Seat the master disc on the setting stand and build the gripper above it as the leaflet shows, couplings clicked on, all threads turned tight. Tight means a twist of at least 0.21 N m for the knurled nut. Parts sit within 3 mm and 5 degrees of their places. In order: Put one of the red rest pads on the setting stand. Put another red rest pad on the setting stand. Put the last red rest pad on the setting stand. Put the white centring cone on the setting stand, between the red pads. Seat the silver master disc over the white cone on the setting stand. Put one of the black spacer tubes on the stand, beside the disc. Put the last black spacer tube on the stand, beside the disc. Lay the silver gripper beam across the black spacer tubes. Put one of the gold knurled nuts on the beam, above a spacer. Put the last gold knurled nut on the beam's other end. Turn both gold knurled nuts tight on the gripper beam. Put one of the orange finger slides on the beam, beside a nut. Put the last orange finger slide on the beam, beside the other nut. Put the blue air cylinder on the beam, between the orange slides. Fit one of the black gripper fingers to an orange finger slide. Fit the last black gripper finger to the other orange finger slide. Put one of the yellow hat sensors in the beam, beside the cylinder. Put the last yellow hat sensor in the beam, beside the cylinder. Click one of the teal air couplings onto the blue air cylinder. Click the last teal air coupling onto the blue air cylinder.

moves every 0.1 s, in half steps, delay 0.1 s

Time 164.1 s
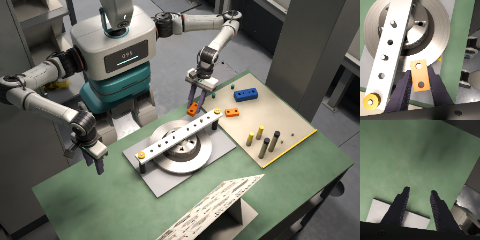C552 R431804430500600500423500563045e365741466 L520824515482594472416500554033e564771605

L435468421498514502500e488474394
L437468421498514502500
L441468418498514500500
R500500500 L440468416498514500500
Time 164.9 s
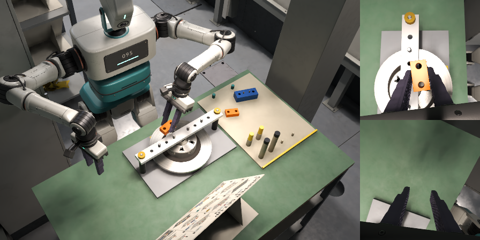C552 R431804430500600500423500563045e365741466 L493810480475594477430499571033e552762559

L453494422498516500500
L461518434496516500500
L478532461496512500500
L493530486
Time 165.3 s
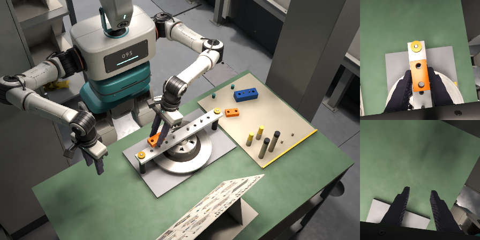C552 R431804429500600500423500563045e365741466 L483810464473594480439499579033e538762543

L502518498498502500500
hold
hold
hold
L502504502
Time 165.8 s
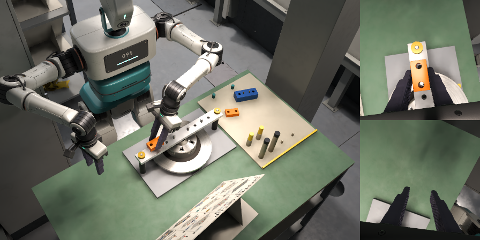C552 R431804430500600500423500563045e365741466 L482813464472594479440500580033e538764542

L502508502
L500514500
L500516500
L500516500
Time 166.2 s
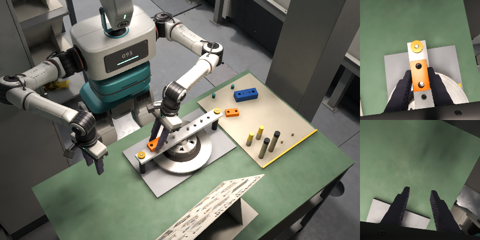C552 R431804430500600500423500563045e365741466 L483815464472594479440500580033e538765542

L500516500
L500516500
L500516500
L500510500
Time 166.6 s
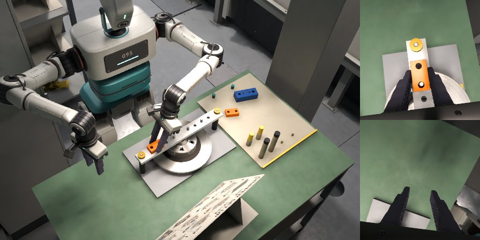C552 R431804430500600500423500563045e365741466 L483819464473594479440500580033e538767542

hold
hold
L500504500500498500510
L500504500500498500508
hold
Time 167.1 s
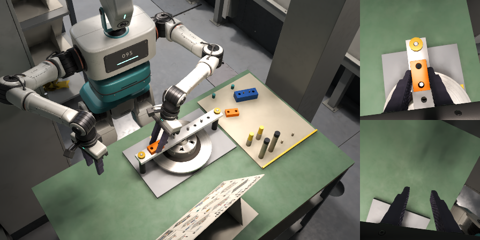C552 R431804430500600500423500563045e365741466 L483820464473594479440500580033e538767542

hold
hold
hold
L500486500
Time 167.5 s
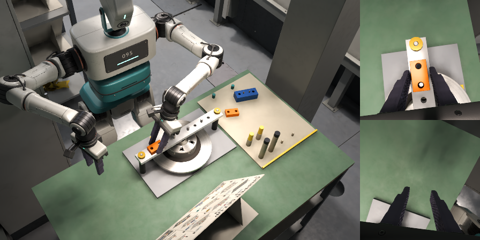C552 R431804430500600500423500563045e365741466 L483820464473594479439500580041e538767542

L500466500
L504458504500498500500
L510464510500494500500
L531474525500488500500
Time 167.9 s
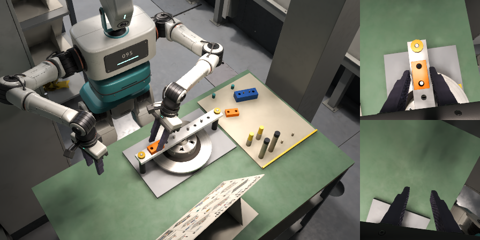C552 R431804430500600500423500563045e365741466 L483815464473594479439500579041e538765543

L558482546502482500500
L577490563502478500500
L581496569500476500500e562492585
L583498571500476500532
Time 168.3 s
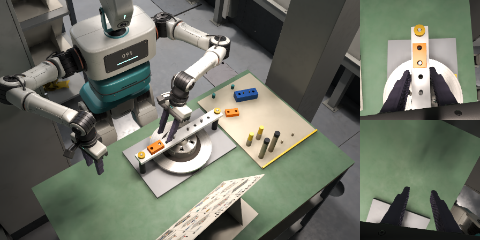C552 R431804430500600500423500563045e365741466 L494810473476594476429500571041e548763553

L583500571502478500500
L583500571502478500500
L585500570502478500500
L585500570502478500500
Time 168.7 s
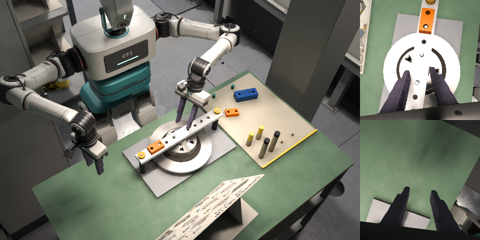C552 R431804430500600500423500563045e365741466 L513810488481594471418500557048e559763573

L583500569502476500500
L583500569502476500500
L583502571502478500500
L583504571502478500500
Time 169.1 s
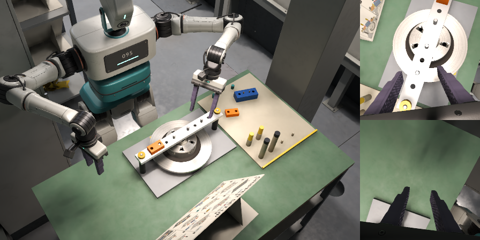C552 R431804430500600500423500563045e365741466 L531810503486594468409500541073e564766594

L585508570502476500500
L583514569500474500500e490510587
L581524569500472500500
L577540565502470500500
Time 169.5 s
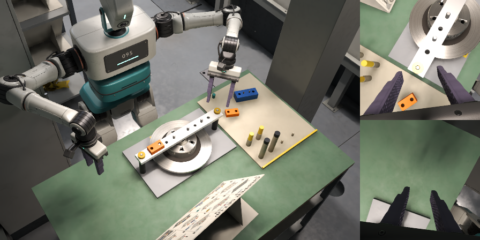C552 R431804430500600500423500563045e365741466 L550812518491594466403500524073e563769613

L571558559502468500500
L560572548500468498500
L548586536500470498500
L531588525500472500500
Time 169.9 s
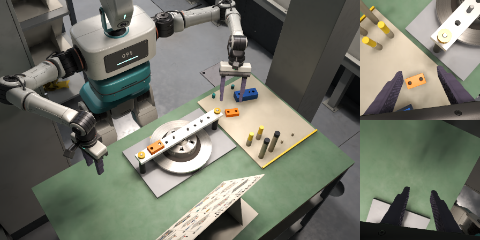C552 R431804430500600500423500563045e365741466 L565824531499594465400500501073e559773628

L517580513500478500500
L508556506500486498500
L502526502
hold
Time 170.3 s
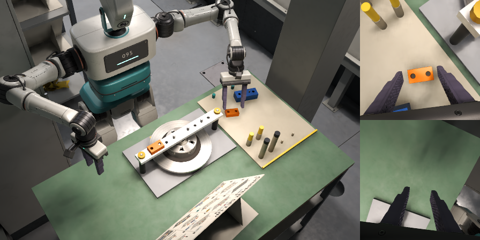C552 R431804430500600500423500563045e365741466 L570840535505594466401500484073e557775632

hold
hold
L500520500
L500542502502498500500
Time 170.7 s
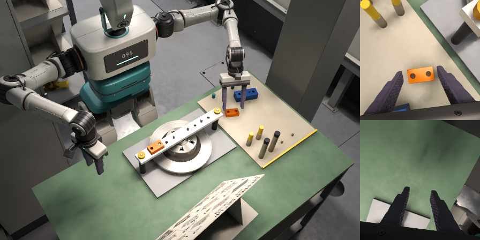C552 R431804430500600500423500563045e365741466 L570841535506594466401500484073e557775633

L500544502
L500532500
L500518500
hold
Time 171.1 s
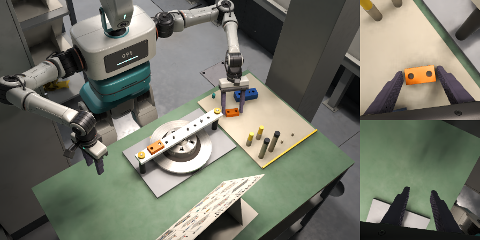C552 R431804430500600500423500563045e365741466 L570850535506594467401500483073e558777632

hold
L500500500500500500460
L500500500498500500460
L500500500500500500460
hold
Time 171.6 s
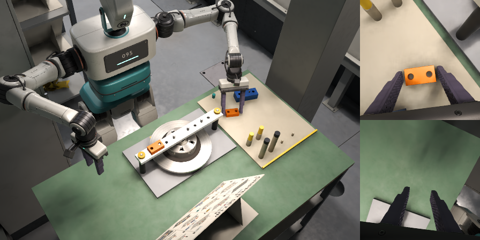C552 R431804430500600500423500563045e365741466 L570850535506594466402500483061e558777632

L500500500500500500490
L500500500500500500490
L500496500500500500490
L500482500500498500500
L500464498
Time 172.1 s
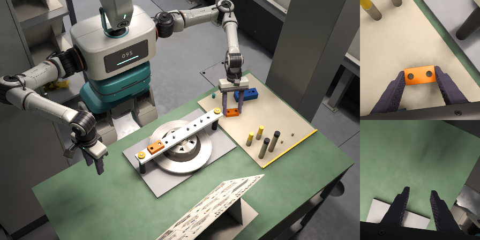C552 R431804430500600500423500563045e365741466 L570850535506594467402500483061e558777632

L498442496500494500500
L496424494500488500500
L488412489500484500500
Re500500500 L479408481500482502500e511482476
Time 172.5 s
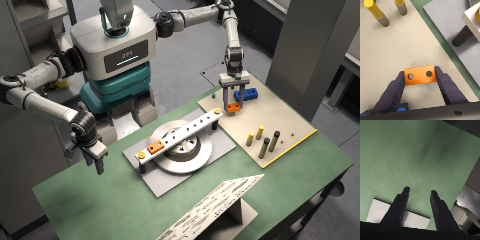C552 R431804430500600500423500563045e365741466 L570838534508594467403500477061e558775632

L471412471500482500500e514474459
L462418462500482500500e520478445
L450432452500482500500e521478427
L442446442500482500500e519470417
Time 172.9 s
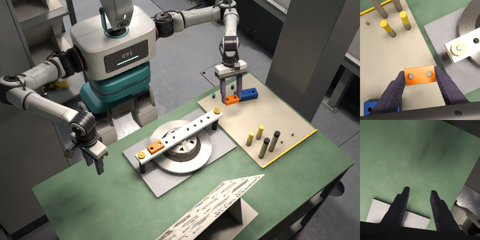C552 R431804430500600500423500563045e365741466 L563819528513594468407500464061e561771624

Re502494504 L435458437500484500500
L431468435500486500500
L431472435500486500500
L431480435498484502500
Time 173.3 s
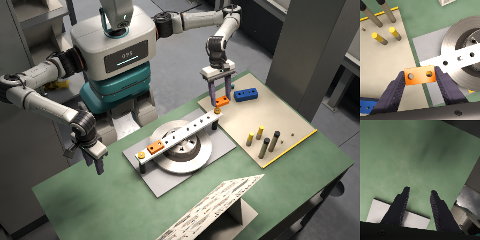C552 R431804430500600500423500563045e365740466 L549809515517594470412501453061e564764604

L440504442498484502500
L452526454498484500500
L473534475500488500500
L490528490500494500500
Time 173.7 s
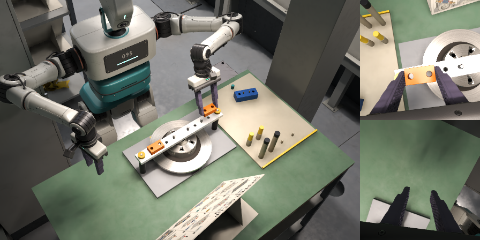C552 R431804430500600500423500563045e365740466 L536809503520594472418500442061e562761585

L498516500
L500506502
hold
hold
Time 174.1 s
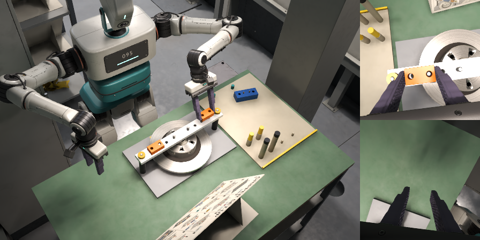C552 R431804430500600500423500563045e365740466 L535814502521594473420500440061e562762583

L500502500
L498508500500498500500
L498512500
L500514500
L500516500
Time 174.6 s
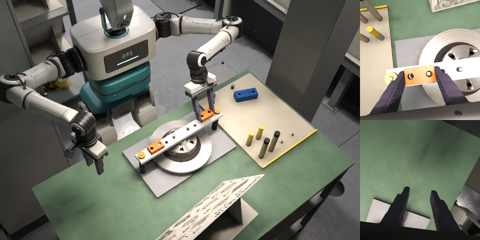C552 R431804430500600500423500563045e365740466 L535815502521594473421500439061e562763582

L500518502
L500518502
L500516500
hold
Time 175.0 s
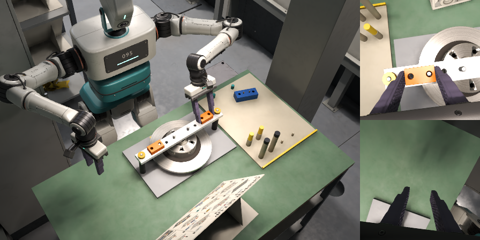C552 R431804430500600500423500563045e365740466 L535819502521594473420500439061e562764583

L500502500
hold
hold
L500502500500500500510
L500502500500500500509
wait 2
